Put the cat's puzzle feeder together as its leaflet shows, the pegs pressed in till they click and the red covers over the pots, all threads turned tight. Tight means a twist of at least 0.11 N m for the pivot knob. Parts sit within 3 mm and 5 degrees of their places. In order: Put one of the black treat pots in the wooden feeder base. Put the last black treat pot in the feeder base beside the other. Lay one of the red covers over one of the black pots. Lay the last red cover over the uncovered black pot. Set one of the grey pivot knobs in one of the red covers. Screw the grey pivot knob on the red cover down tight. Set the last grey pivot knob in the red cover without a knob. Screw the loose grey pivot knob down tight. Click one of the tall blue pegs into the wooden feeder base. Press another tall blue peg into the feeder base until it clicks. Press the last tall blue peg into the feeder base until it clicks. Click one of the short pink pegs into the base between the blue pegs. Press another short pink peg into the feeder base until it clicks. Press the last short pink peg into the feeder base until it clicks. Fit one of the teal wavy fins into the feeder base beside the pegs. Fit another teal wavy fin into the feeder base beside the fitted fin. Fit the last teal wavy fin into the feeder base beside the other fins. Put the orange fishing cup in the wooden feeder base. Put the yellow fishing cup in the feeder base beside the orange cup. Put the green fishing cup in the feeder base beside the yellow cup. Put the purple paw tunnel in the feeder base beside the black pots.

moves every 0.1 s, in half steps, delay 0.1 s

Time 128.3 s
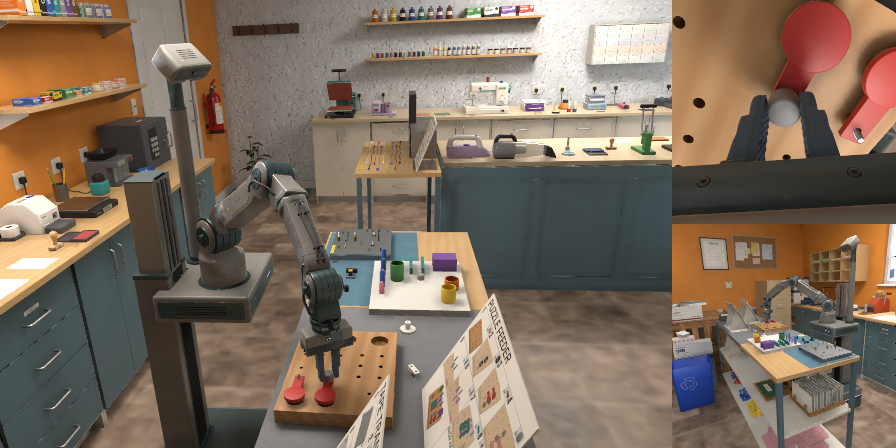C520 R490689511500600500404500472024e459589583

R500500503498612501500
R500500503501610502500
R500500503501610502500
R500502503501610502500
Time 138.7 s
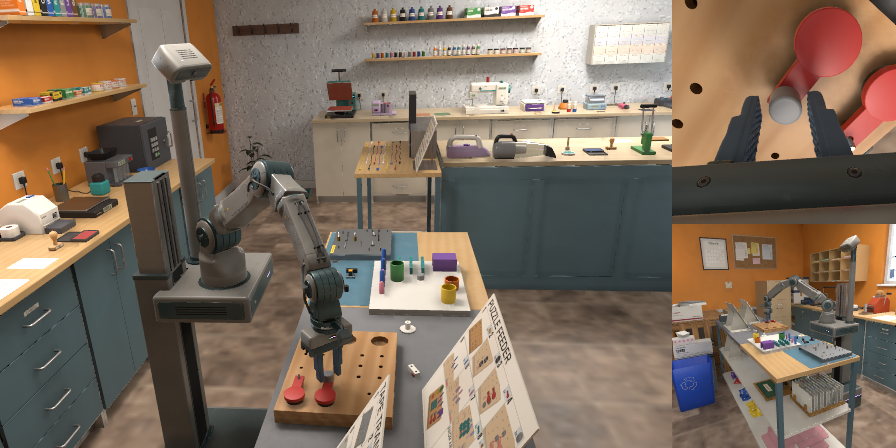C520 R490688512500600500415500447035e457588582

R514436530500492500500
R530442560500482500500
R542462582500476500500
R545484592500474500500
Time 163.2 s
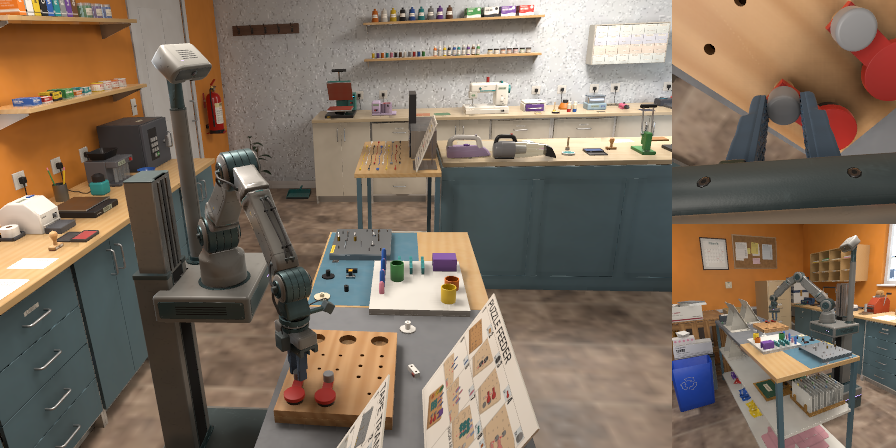C520 R473689514500600500540500408024e440580579

R500500500500610500490
R500500500500610500500
R500500500498612501500
R502500499498612501500
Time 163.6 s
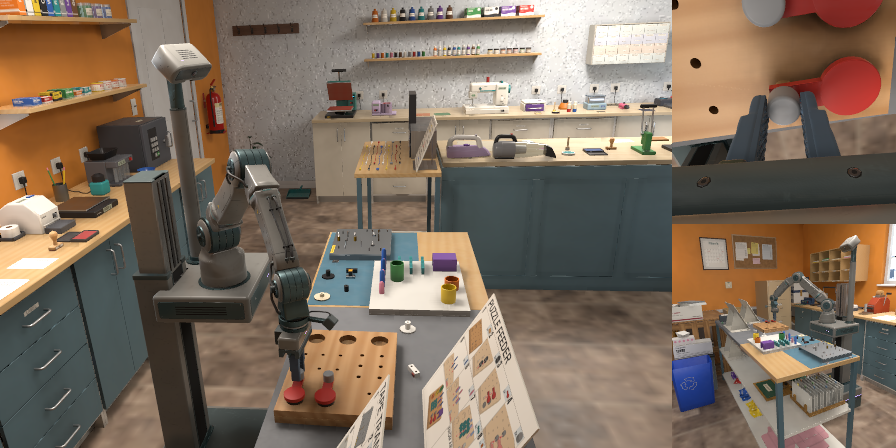C520 R473689514500600501468501405024e445580581

R502500499498610501500e539510520
R502500499498610501500
R499500498498610501500
R499500498498610501500
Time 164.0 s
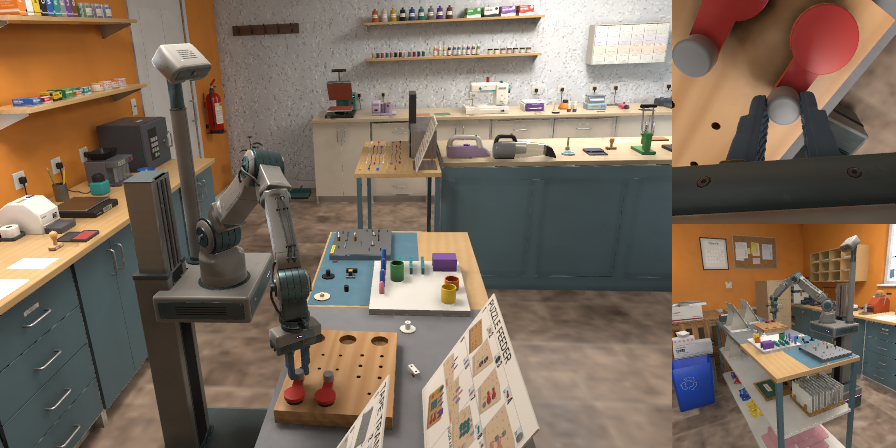C520 R473689514500600500408500461024e452582585

R499502498498612501500
R499502498498612501500
R499502498500610503500
R497502500500610503500
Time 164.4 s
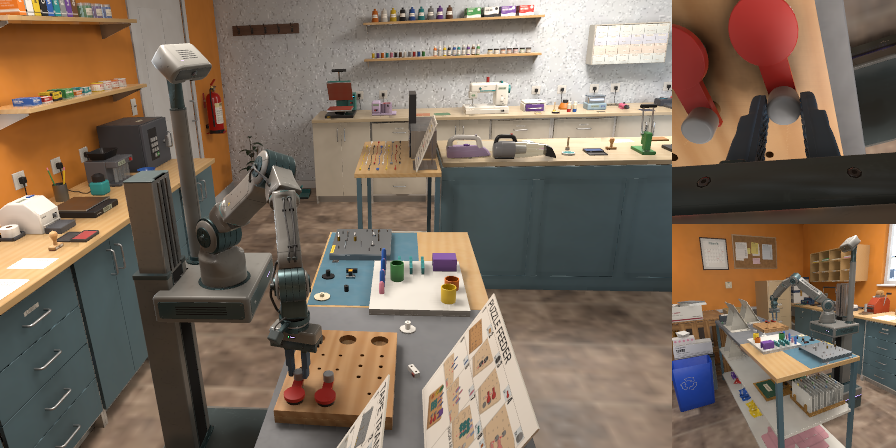C520 R473689514501600500409501542024e459585588

R497502500498612501500
R497502500501612502500
R497502500501596502511
R496502501500518503500
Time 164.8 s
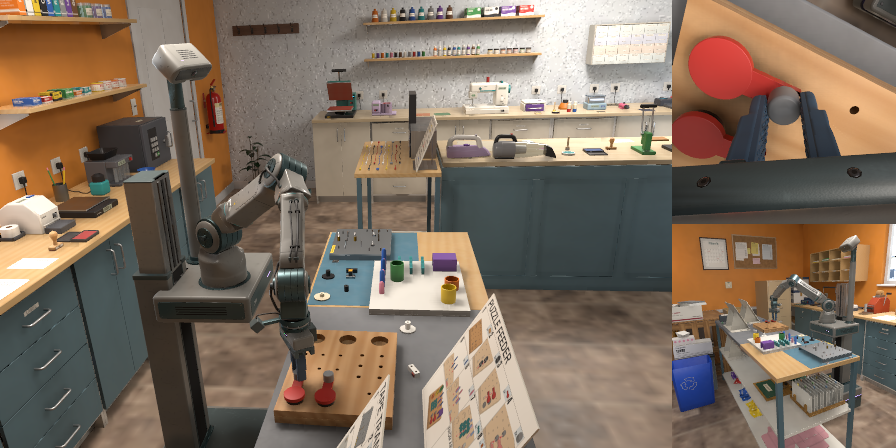C520 R473689514501600500479500598024e467590592

R497502500500434500500e489492496
R500500500500394500500
R500498500500388500500
R501498502500390500500
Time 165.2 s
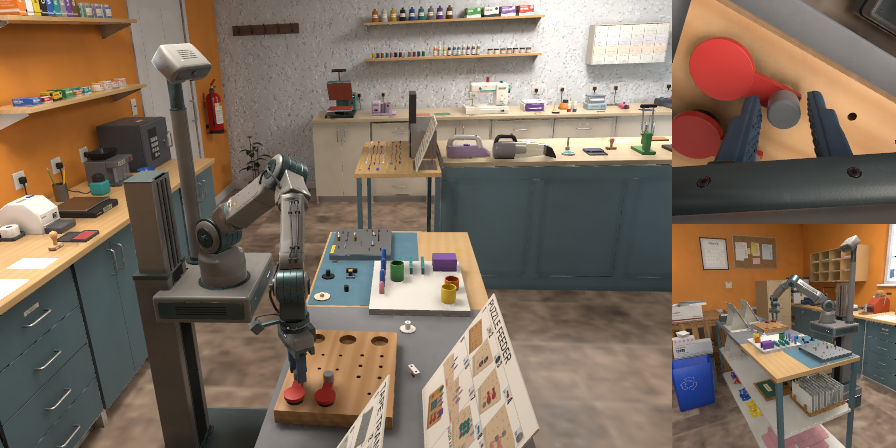C520 R473689514500600500438500578035e463587590

R500498500502390499500
R500500500502388499500
R500500500500388500500
R500498500500390500500
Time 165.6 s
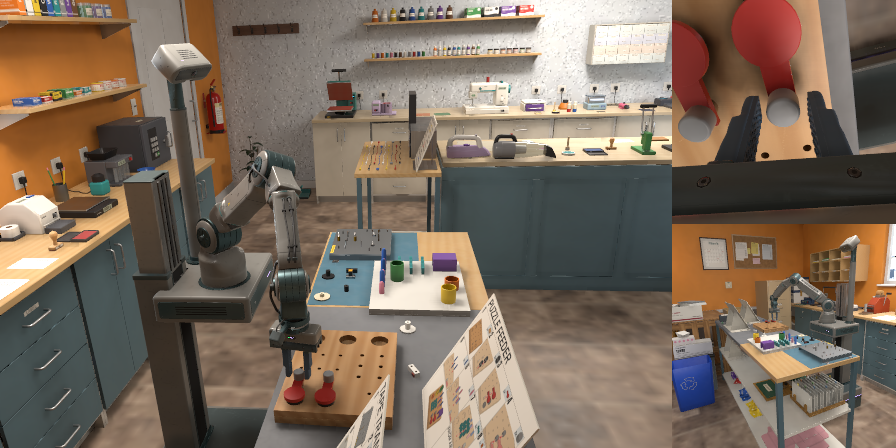C520 R473689514500600500400500506035e455583586

R500498500500390500500
R500500500500390500500
R500500500502390499500
R500500500502390499500
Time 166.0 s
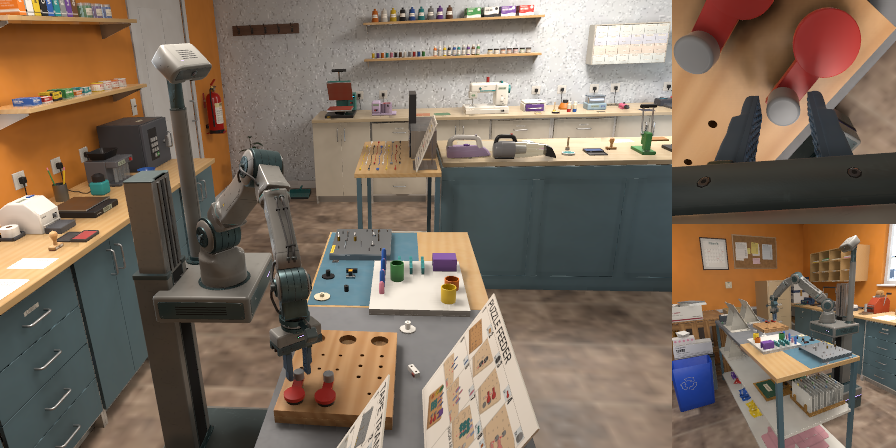C520 R473689514500600500428500430035e448581583

R499498498500388500500
R500498500500388500500
R500500500500390500500
R500500500500390500500
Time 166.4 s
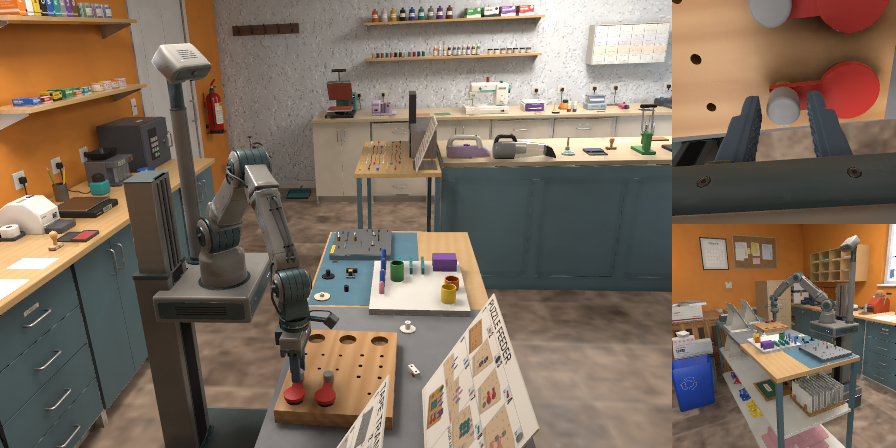C520 R473689514500600500494500400035e443580580

R500500500500390500500
R500500500500390500500
R500500500500404500483
R500500500500482500500
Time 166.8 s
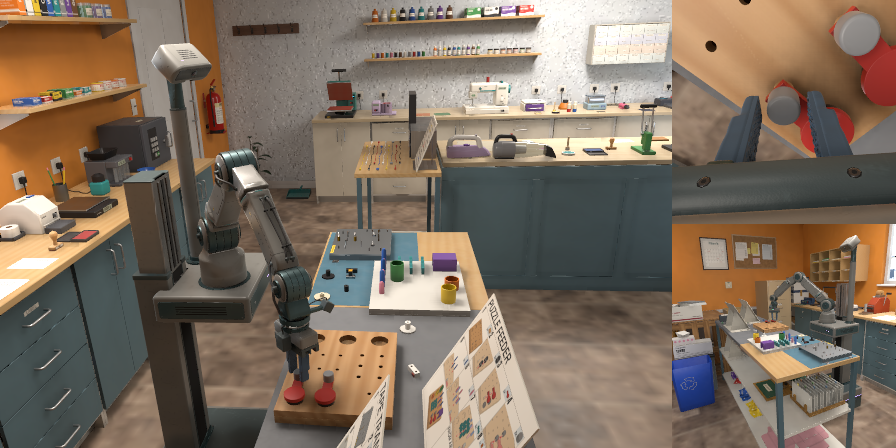C520 R473689514500600500576500435034e434580576

R501500502500566500500
R501500502500606500500e536500520
R501500502500612500500
R501500502500612500490
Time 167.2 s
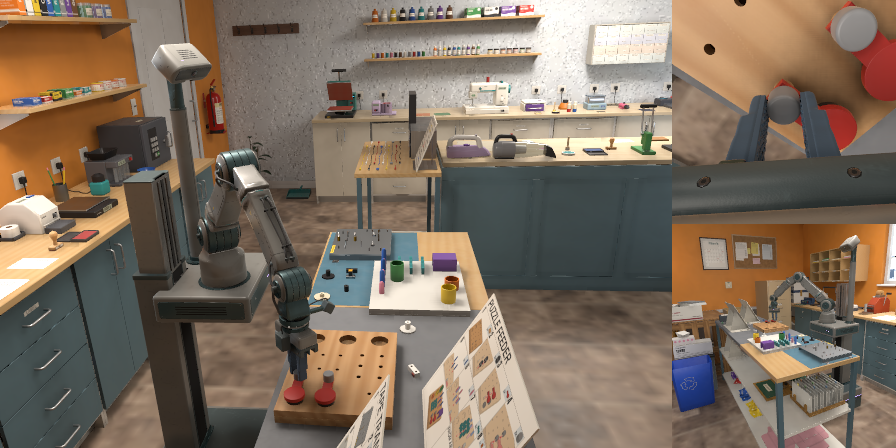C520 R473689514500600500539500408024e440580579

R500500500500610500500
R500500500500610500500
R500500500498610501500
R500500500498610501500
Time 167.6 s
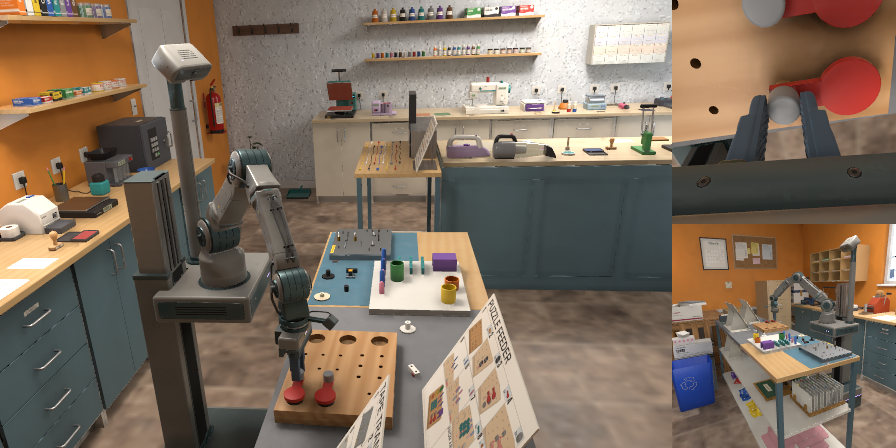C520 R473689514500600501468501405024e445580581

R500500500500612500500
R500502500498612501500
R499502498498610501500
R499502498498610501500
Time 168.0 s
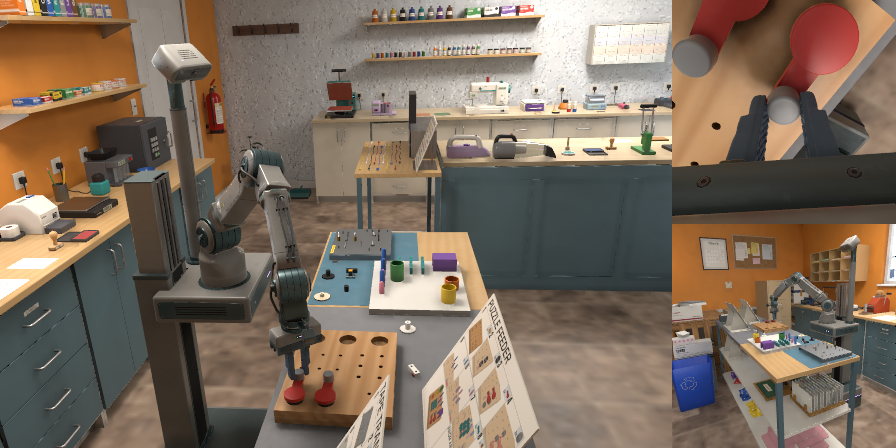C520 R473689514500600500404500470024e454582586

R499502498498610501500
R499502498498612501500
R499502498500612503500
R497502500501610502500e538524516
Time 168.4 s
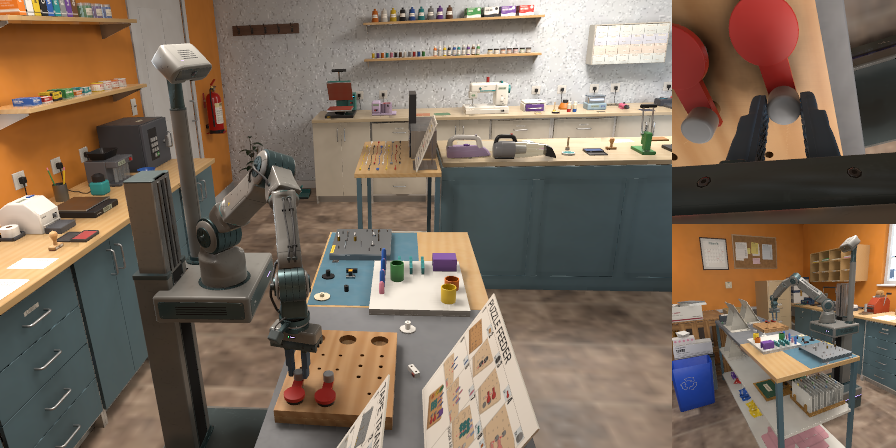C520 R473689514501600500409501542024e459584588

R497502500500610503500
R497502500500612503500
R497502500500604503500
R496502501500564500500
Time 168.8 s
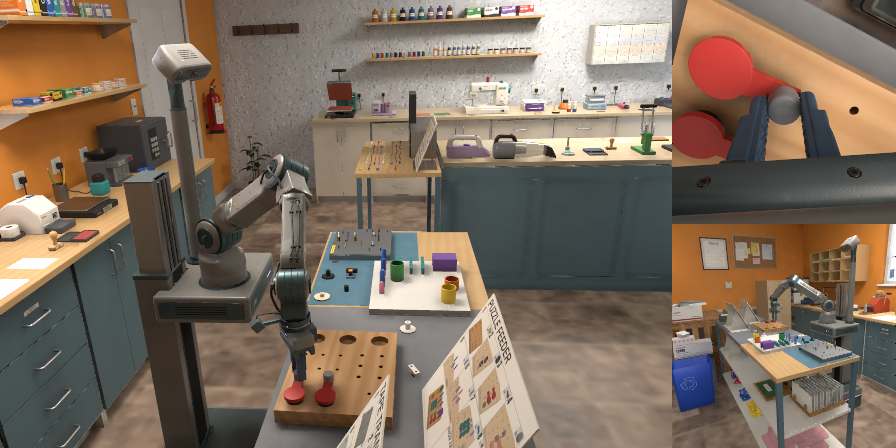C520 R473689514500600500480500598024e468590592

R496502501500522500500
hold
hold
R500500500500500500500
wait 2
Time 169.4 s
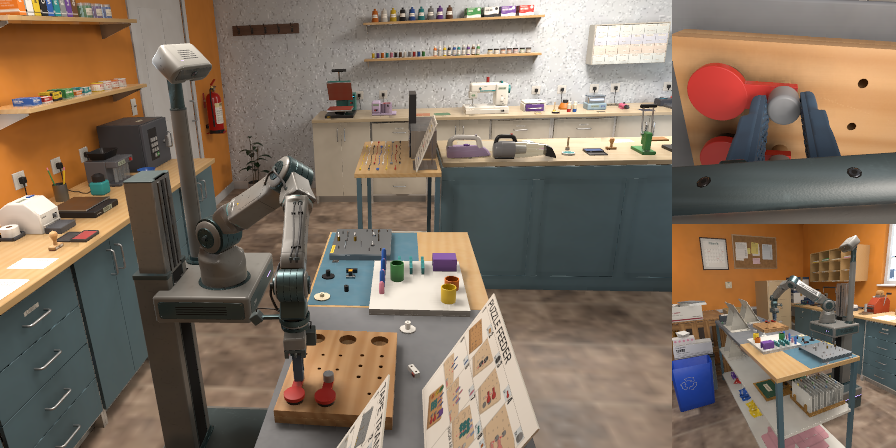C520 R473689514501600500499500600024e468591593

hold
R497500500501452502511
R496502501501406502500
R496502501500390500500
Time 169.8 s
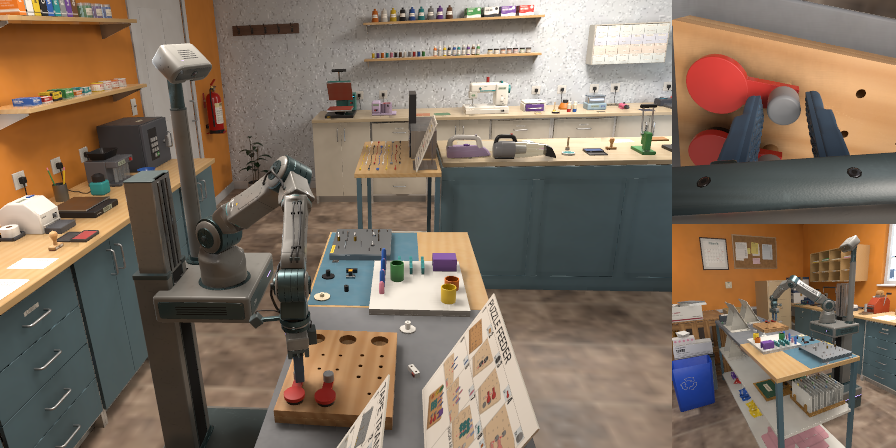C520 R473689514500600500465500594035e466589591

R500500500500388500500
R502498499500388500500
R500498500502390499500
R500498500502390499500
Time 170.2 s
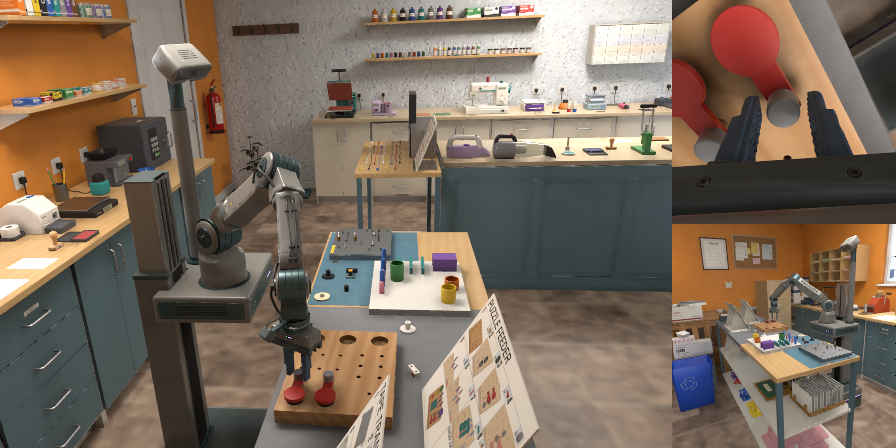C520 R473689514500600500407500537035e459585588

R500500500502390499500
R500500500500390500500
R500500500500388500500e474490487
R500498500502388499500
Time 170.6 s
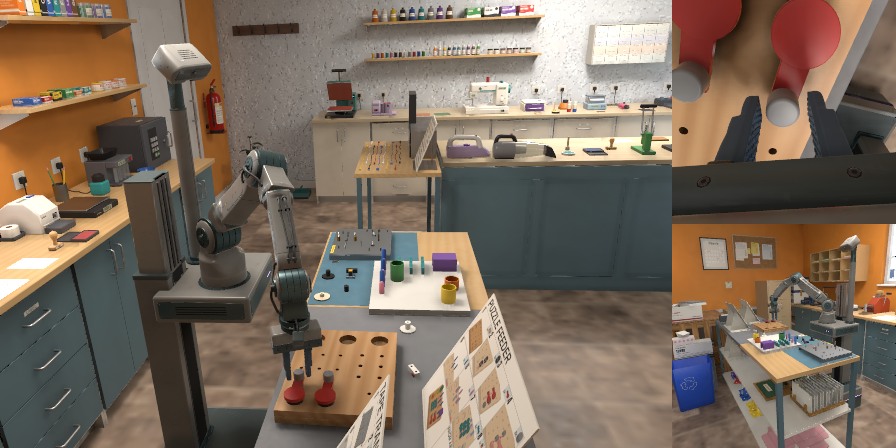C520 R473689514500600500411500455035e452582585

R500498500502390499500
R500500500500390500500
R500500500500390500500
R500500500500390500500
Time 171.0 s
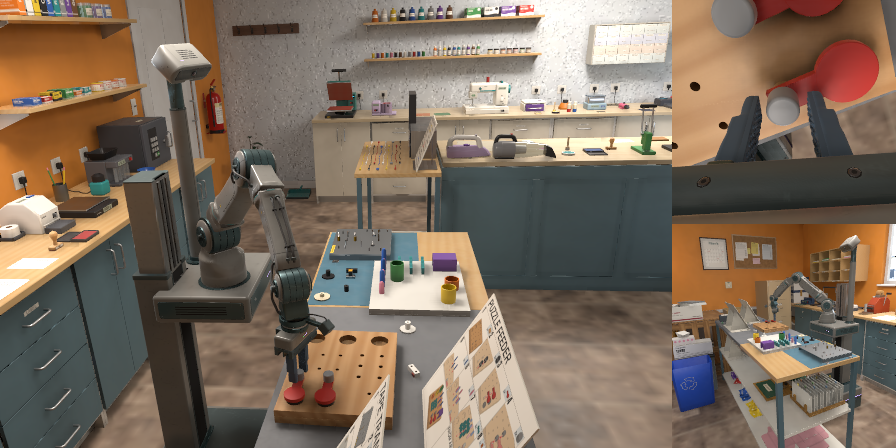C520 R473689514500600500473500404035e445580581

R500498500500390500500
R500500500502390499500
R500500500502390499500
R500500500500390500500
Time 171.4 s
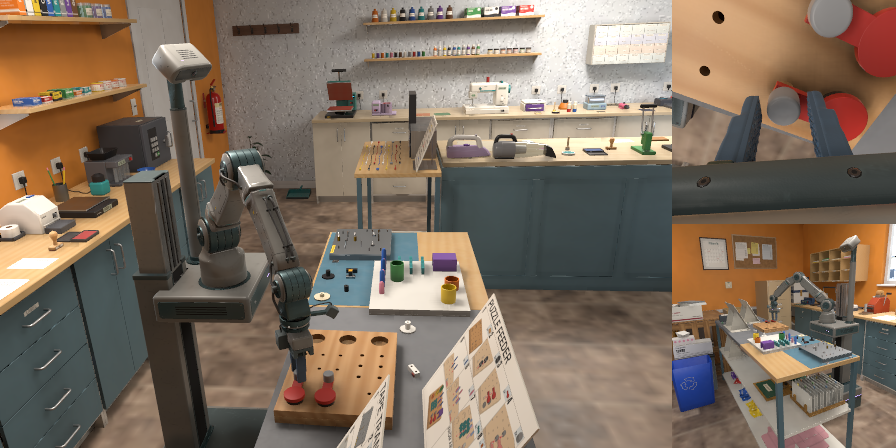C520 R473689514500600500544500410035e440580578

R500498500500404500483
R500500500500482500500
R500502500500566500500
R500502500500604500500
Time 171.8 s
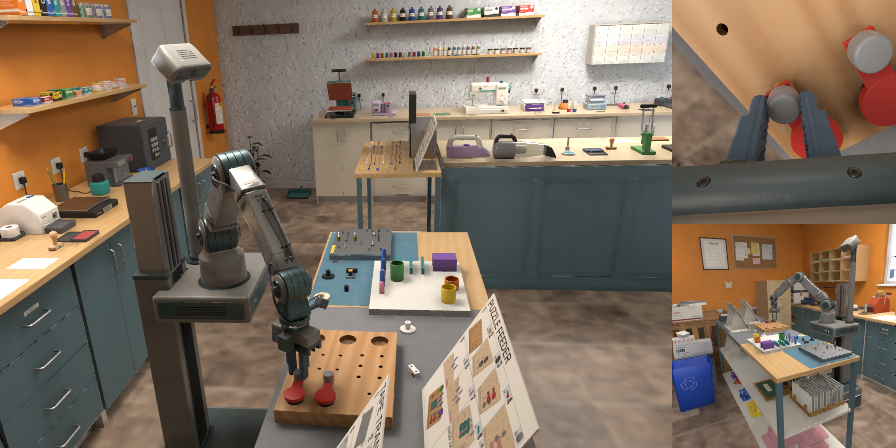C520 R473689514500600500566500425024e436580577

R500502500500612500500
R500502500498614501500
R500502500498612501490
R500502500500612500500e537506521
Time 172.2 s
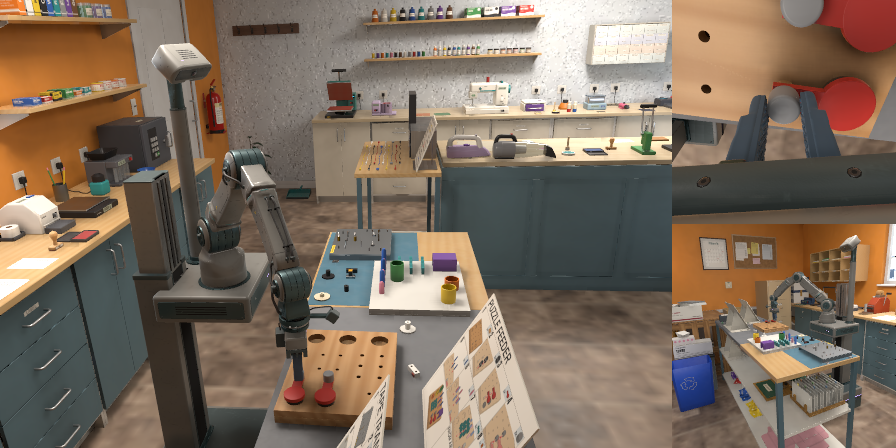C520 R473689514500600500489500401024e443580580

R500502500500612500500
R500502500498610501500
R500502500498610501500
R500502500498612501500
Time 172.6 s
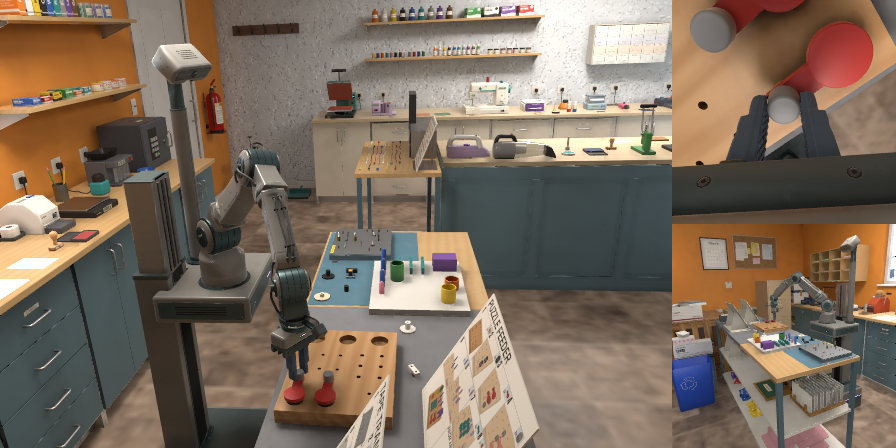C520 R473689514500600500419501442024e451581584

R499502498498612501500
R499504498498610501500
R499504498500610503500
R499504498500612503500
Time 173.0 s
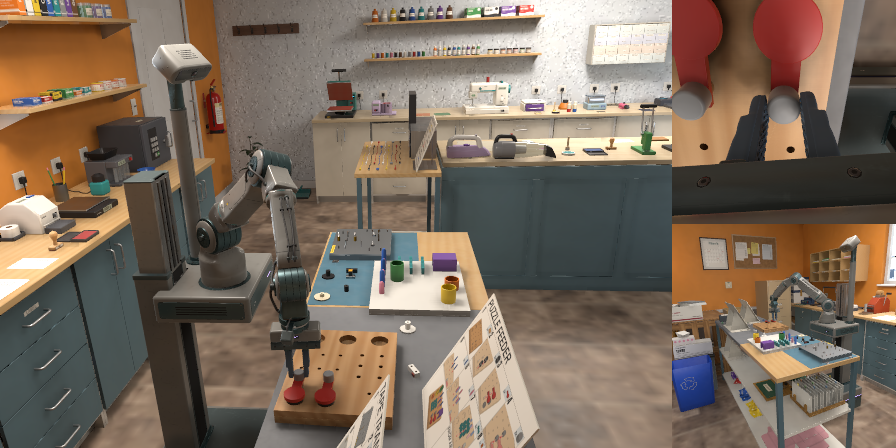C520 R473689514500600500402500522024e458584588

R497504500498612501500
R497504500498612501500
R497504500501606502500
R497504500501580502500
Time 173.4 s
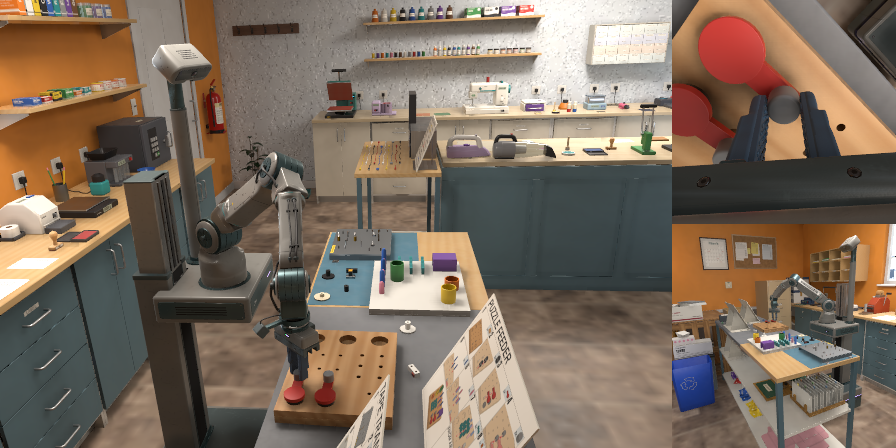C520 R473689514501600500450500587024e464588591

R497504500500552503500
R497504500500538503500
R496504501500536500500
R496504501500536500500
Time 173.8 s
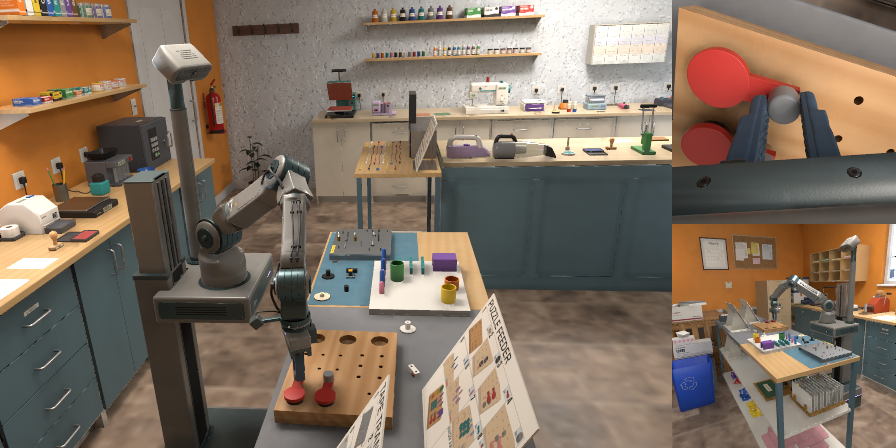C520 R473689514501600500482500598024e467589592

R496504501501528502511
R496504501501476502500
R498502501500418500500e485488491
R500498500500392500500
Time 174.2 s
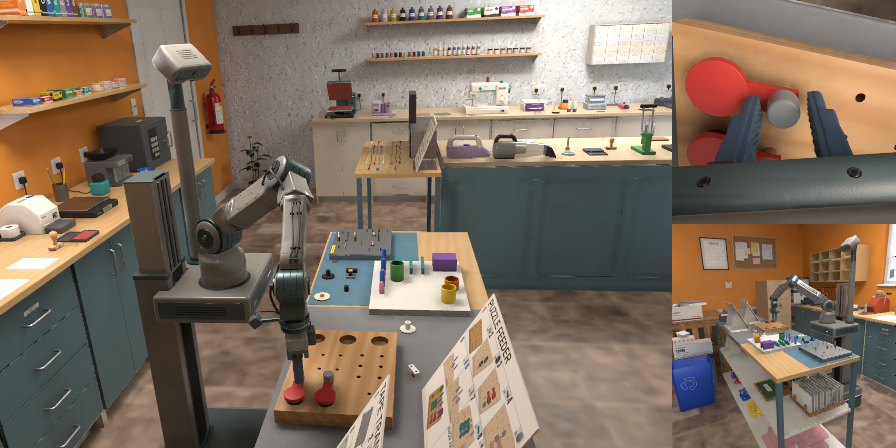C520 R473689514500600500475500597035e467590592

R500498500500388500500
R502498499502390499500
R500500500502390499500
R500500500500388500500
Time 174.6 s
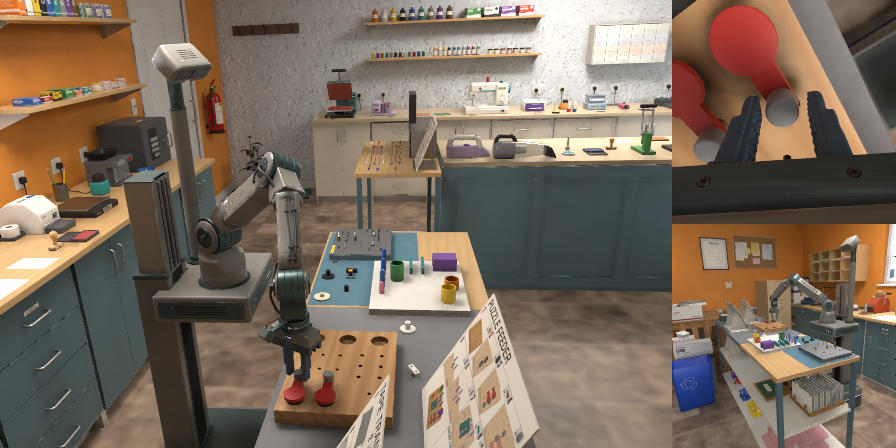C520 R473689514500600500412500547035e461586589

R500500500500388500500
R500498500502390499500
R500498500502390499500
R500498500500390500500
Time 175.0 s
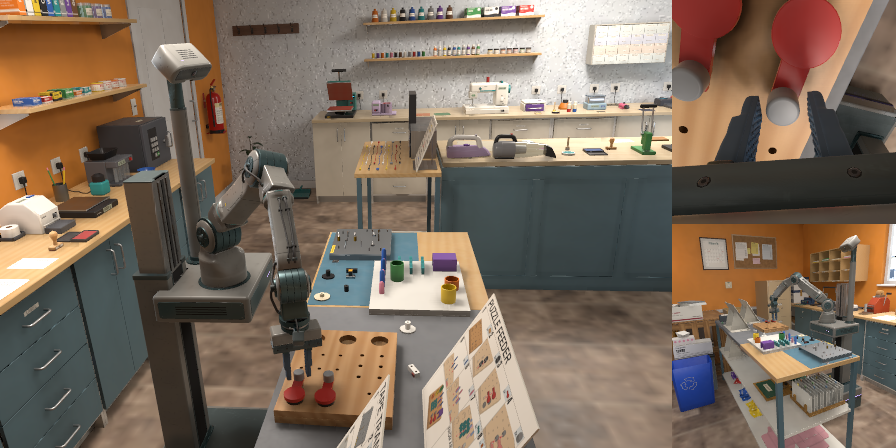C520 R473689514500600500406500465035e454582585

R500500500500390500500
R500500500500390500500
R500500500502390499500
R500498500502390499500
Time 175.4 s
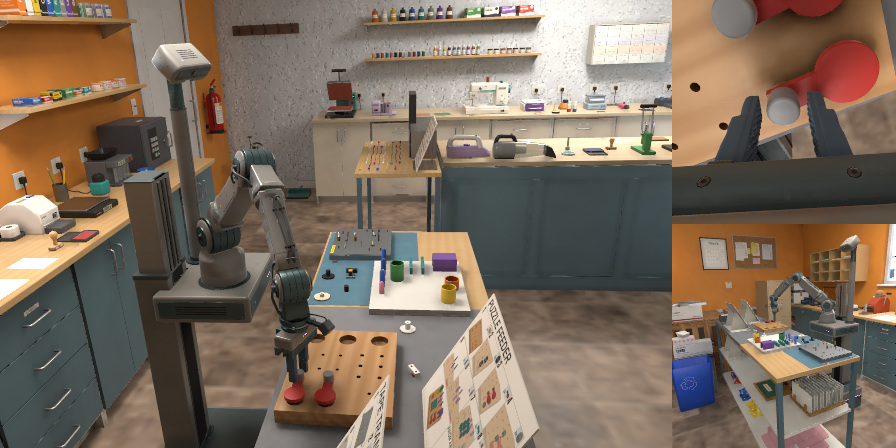C520 R473689514500600500473500404035e445580581

R500498500500388500500
R500500500500388500500e474498487
R500500500500390500500
R500500500500390500500
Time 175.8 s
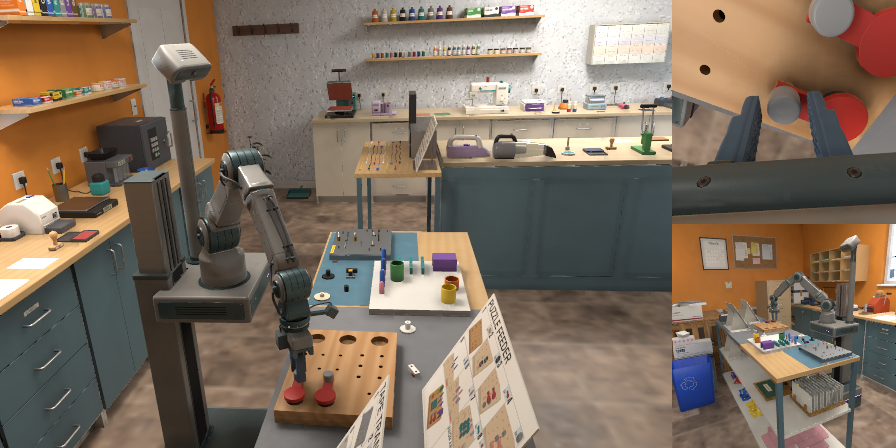C520 R473689514500600500545500411035e440580579

R500500500500398500500
R500500500500436500500
hold
R500500500
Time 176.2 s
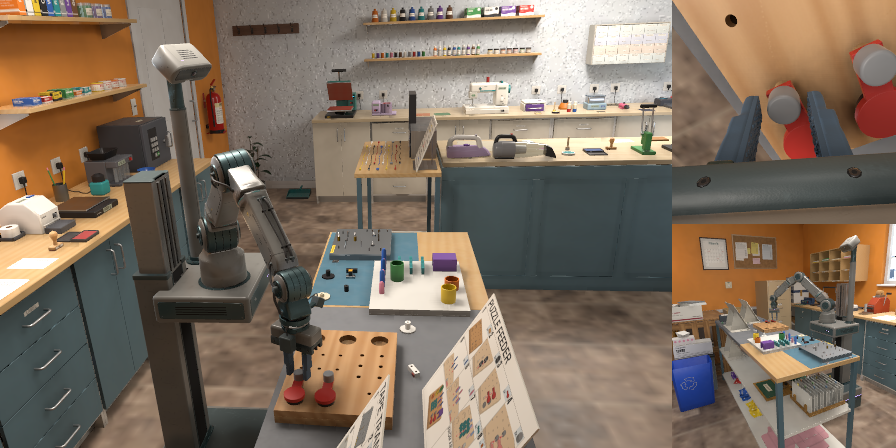C520 R473689514500600500587500451035e434580576

R500500500502500499500
hold
hold
R500500500498548501483
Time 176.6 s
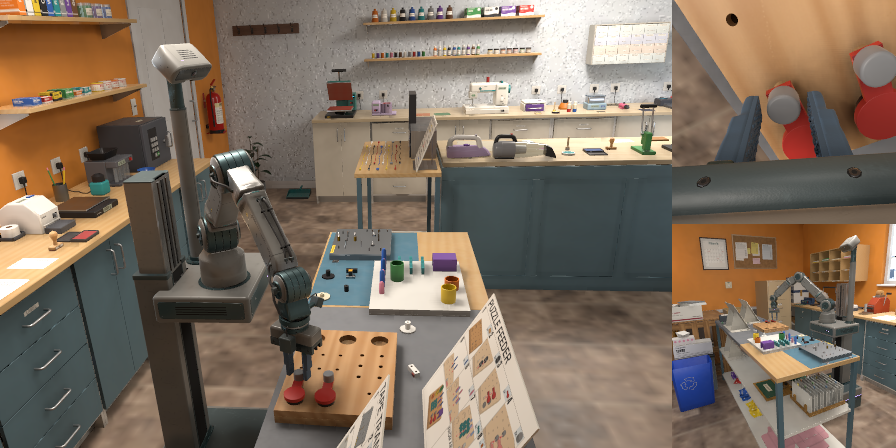C520 R473689514500600500587500452035e434580575

R500500500498594501500
R501500502500610500500
R501500502500610500500
R501500502500610500500
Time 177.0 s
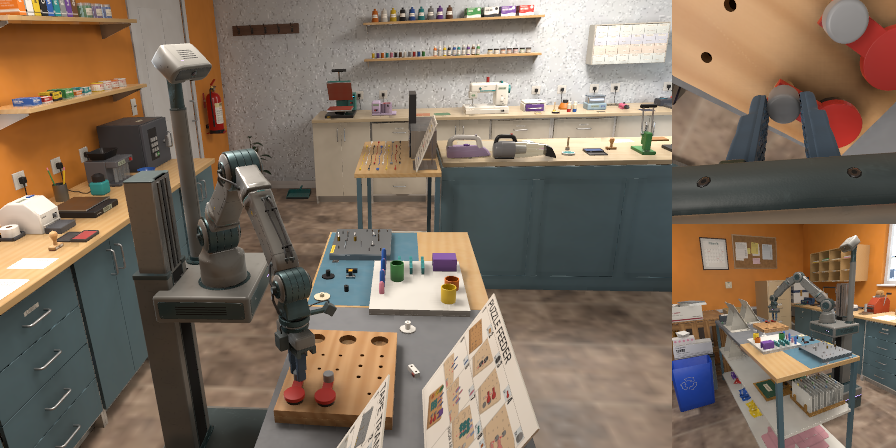C520 R472689514500600500530500405024e440580579

R501500502500608500490
R502500499498592501500
R502500499498574501500
R502500499499566498500
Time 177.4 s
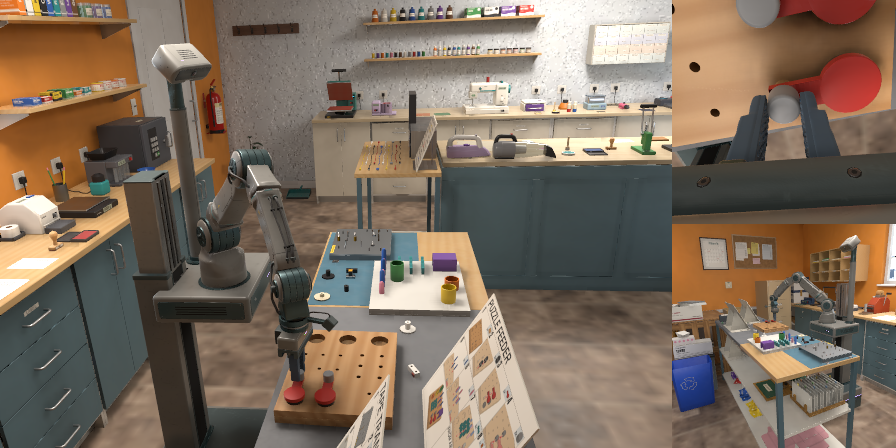C520 R472689514500600501461500408024e446580582

R502500499499564498500
R502500499498564501500
R502500499498564501500
R500500497498564501500
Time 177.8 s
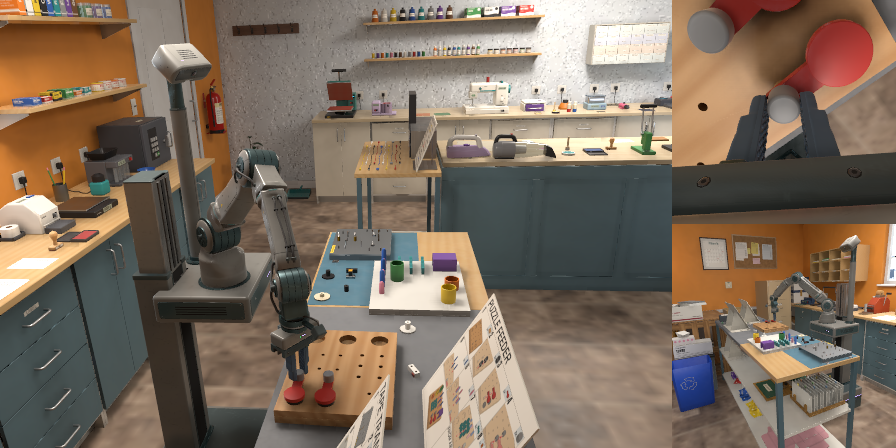C520 R473689514500600500423500436024e450581584

R500500500500494500500
hold
hold
hold
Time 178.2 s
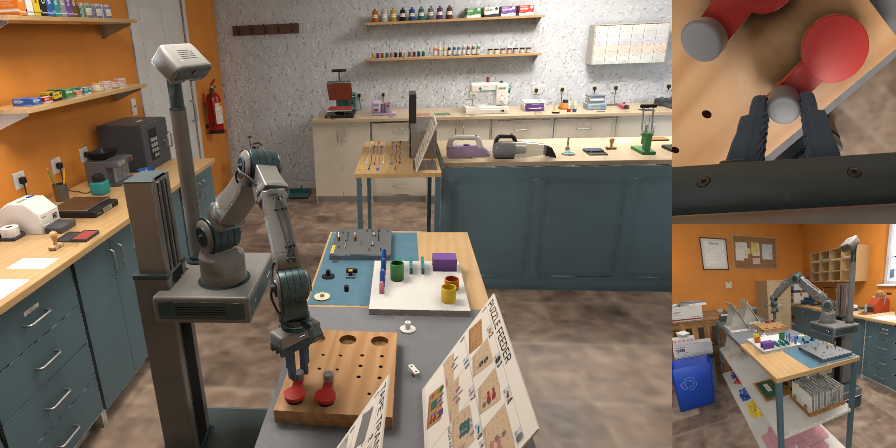C520 R473689514500600500424500435024e450581584

hold
R500500500500532500500
R500500500500564500500
R500500500500566500500
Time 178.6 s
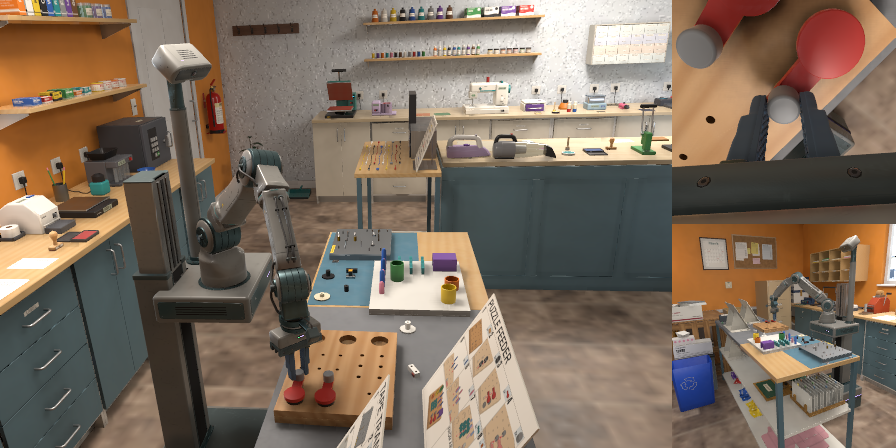C520 R473689514500600500411500454025e451582584

R498500501500554500500
R498500501498532501500
hold
hold
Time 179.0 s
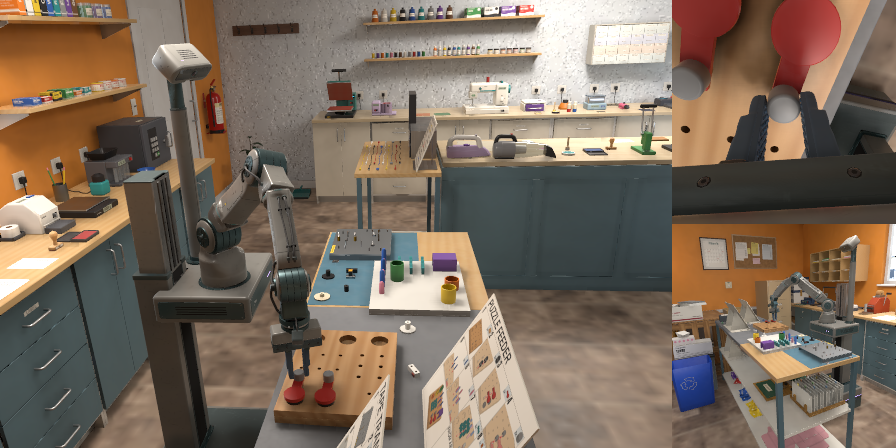C520 R473689514500600500403500477024e453582586

R499500498501528502500
R499500498501550502500
R499500498500538500500
hold
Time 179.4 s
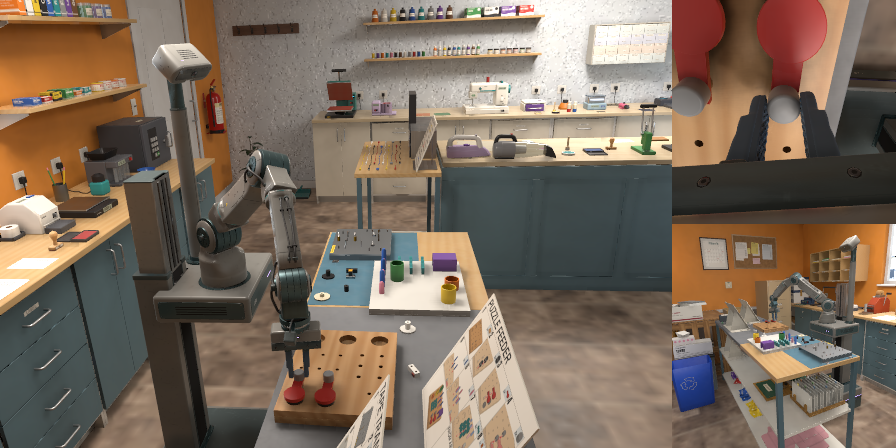C520 R473689514500600501400500499024e455583586

hold
R498500501500502500511
hold
hold
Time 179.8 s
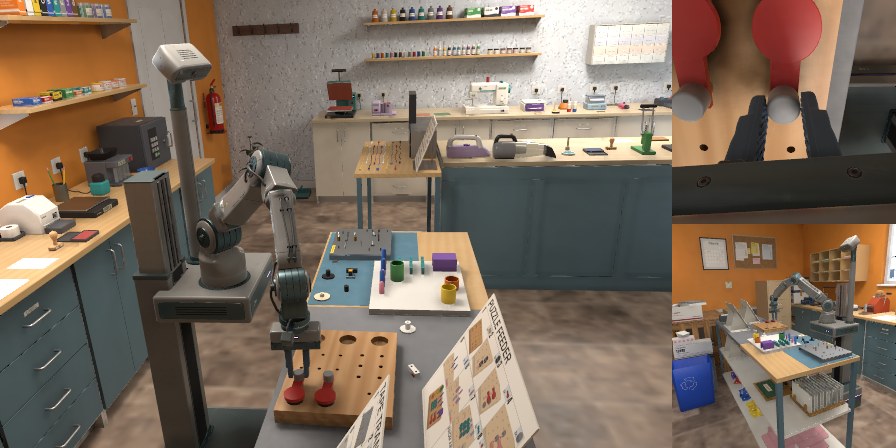C520 R473689514500600501400500502034e455583586

hold
R502496499
R500472500
R502444506500498500500
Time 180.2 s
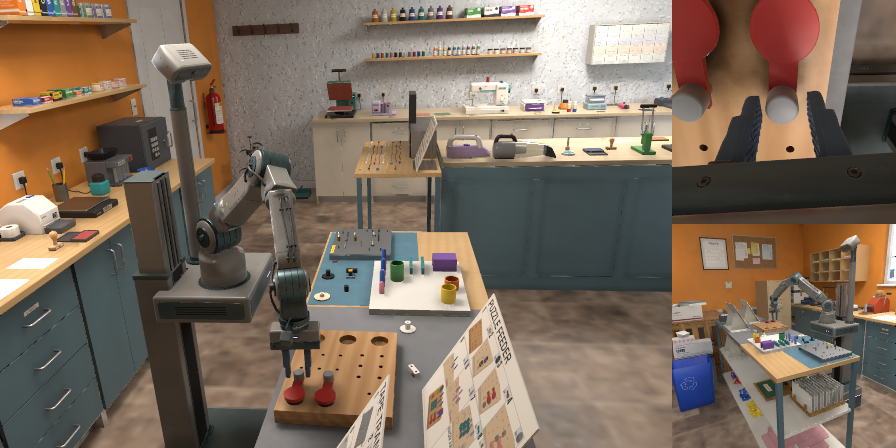C520 R473687514500600501400500502035e455582587

R514434534500492500500
R526444566500486500500
R537466588500482500500
R541484597500480500500
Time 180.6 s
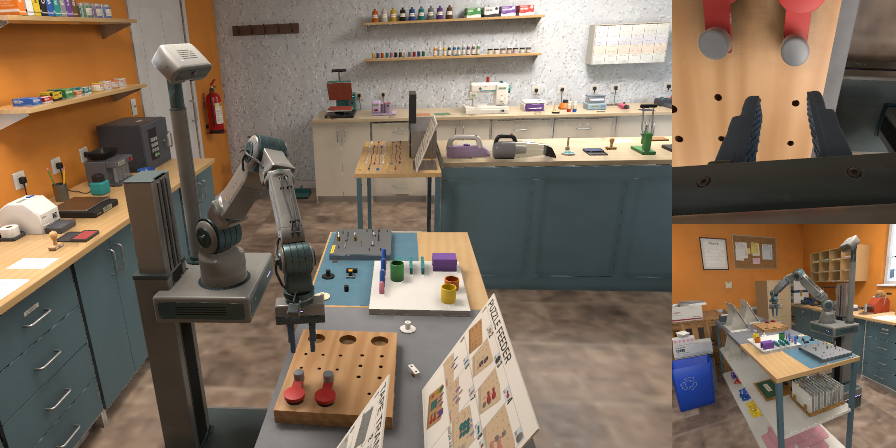C520 R478675526500600500400501493035e453572598

R542496599501480502500
R542500602501480502500
R542500602500480500500
R542498602500478500500
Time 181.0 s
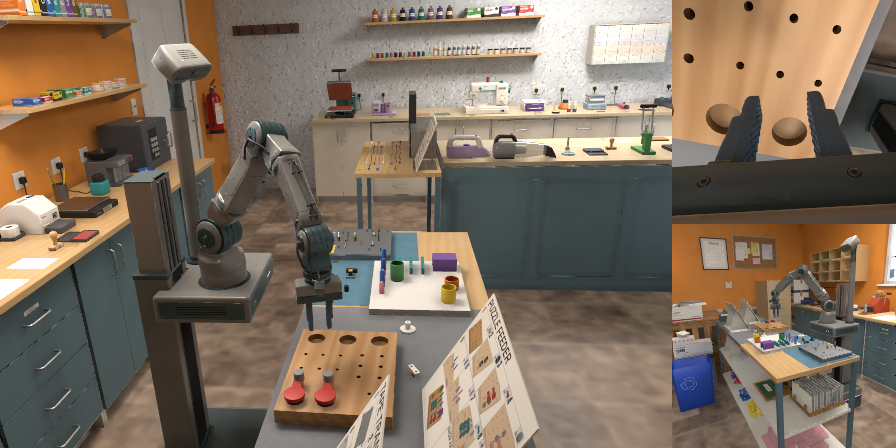C520 R487675545500600500402500480035e452567608

R542500602500478500500
R544500601500480500500
R544500601500480500500
R544500601500480500497
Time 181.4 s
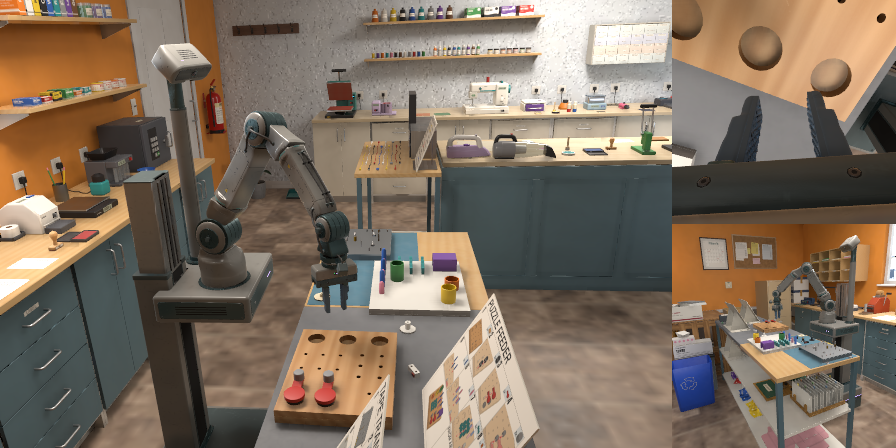C520 R498674570500600500407500463035e450562622

R542500602501480502500
R542500602501478502500
R542500599502478499500
R542500599502480499500
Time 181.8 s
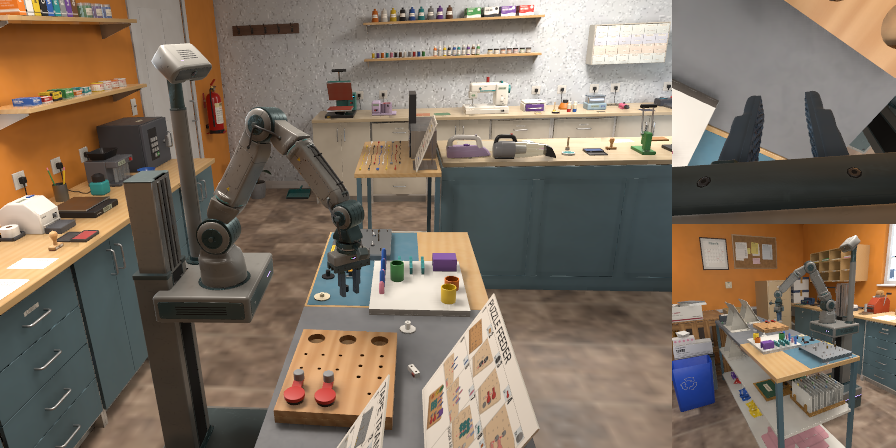C520 R507675592500600500414500448032e450560631

R541500600500480500500
R542500602500480500500
R544500601500480500500e512506541
R544500601500478500500e515508542
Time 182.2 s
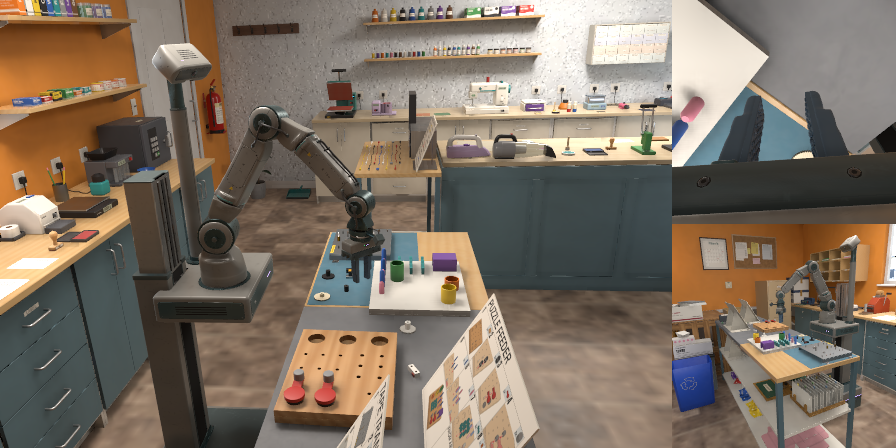C520 R516675612500600500422500438032e452560637

R544500601500478500500e515510539
R542500599502480499500
R541510597502480499500
R539520591500482500500
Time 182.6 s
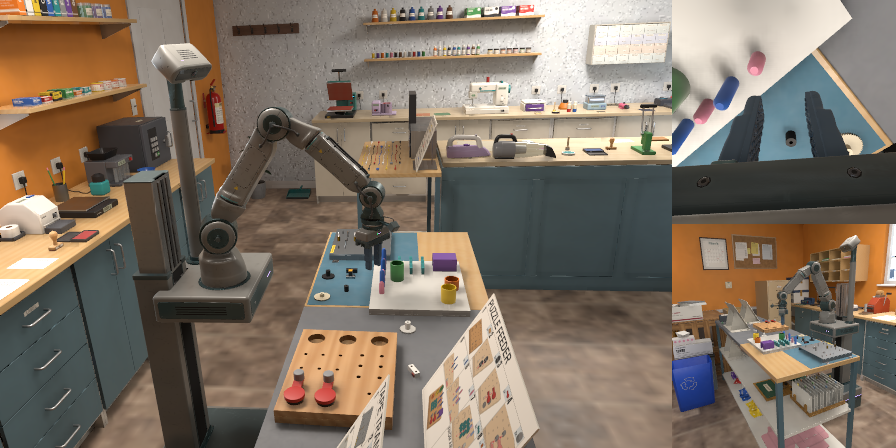C520 R525675634500600500433500426032e455563645

R529530566500486500500
R517536538502492499500
R507526515
hold
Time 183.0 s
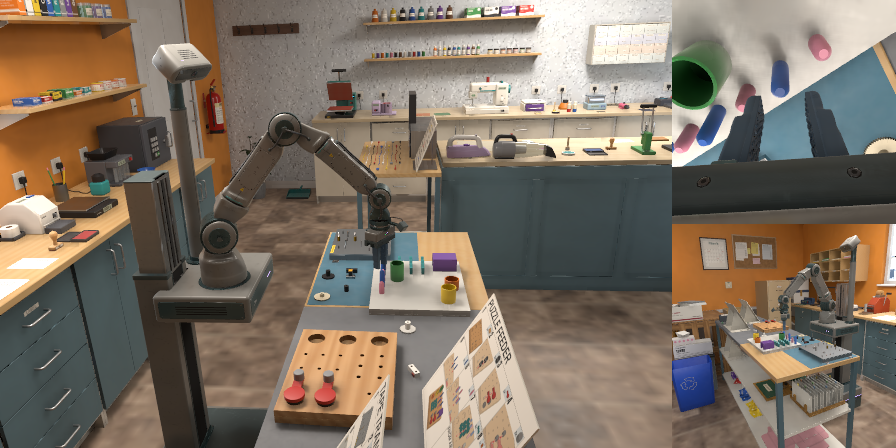C520 R531682646500600500440500420032e461568651

hold
hold
hold
hold
R503514498
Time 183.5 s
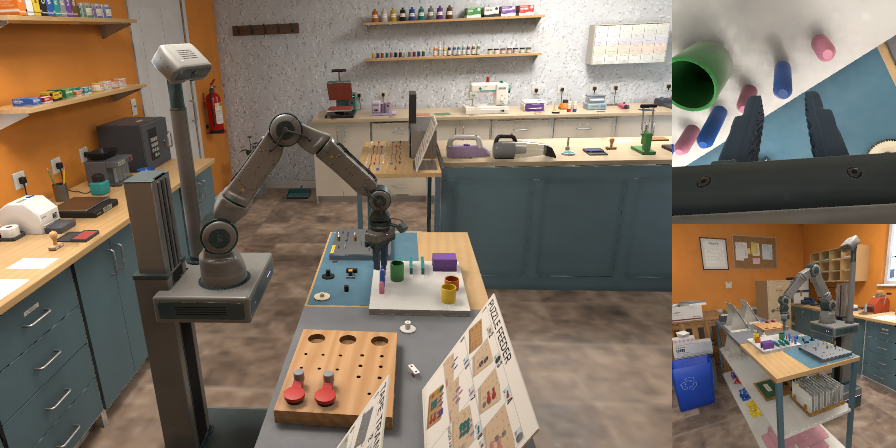C520 R531682646500600500440500420032e462568651

R505530496
R505540496
R502540499
R500536500
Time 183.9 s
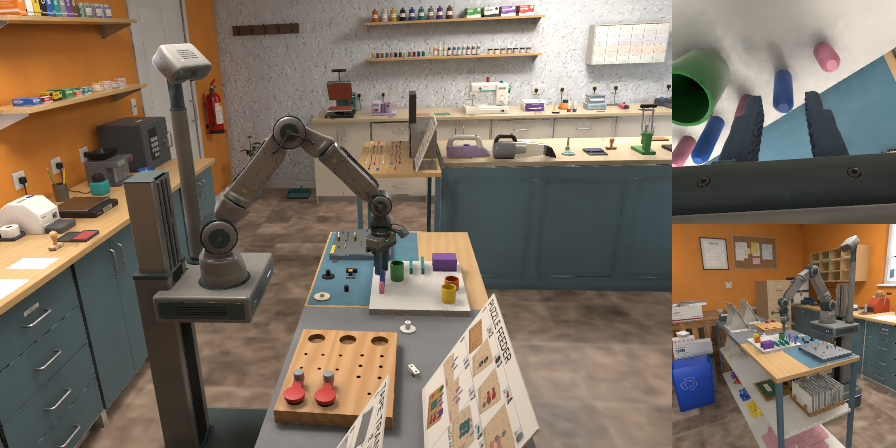C520 R532687646500600500440500420032e465571651

R498532501
R500520500
hold
R500500500
